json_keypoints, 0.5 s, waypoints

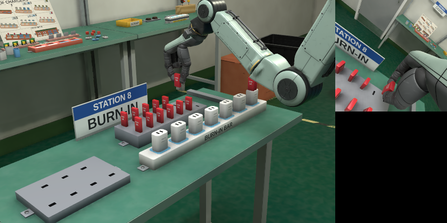R 641 -201 140, 1 0 -100, 95 -33 1, 8, tips 19 36 148, 21 73 150, 8 53 80, -13 49 72. Camera 119 976 540, 40 -84 -38, -91 -42 -3
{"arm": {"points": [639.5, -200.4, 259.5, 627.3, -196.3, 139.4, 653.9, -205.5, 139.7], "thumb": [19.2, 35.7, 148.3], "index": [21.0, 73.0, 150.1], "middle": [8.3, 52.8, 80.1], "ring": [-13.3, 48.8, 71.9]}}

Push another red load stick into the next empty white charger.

{"arm": {"points": [522.0, -233.7, 273.1, 512.3, -230.3, 153.1, 531.1, -237.2, 153.1], "thumb": [21.3, 51.1, 143.6], "index": [23.5, 56.9, 145.0], "middle": [8.4, 53.8, 75.8], "ring": [-13.3, 50.3, 67.9]}}
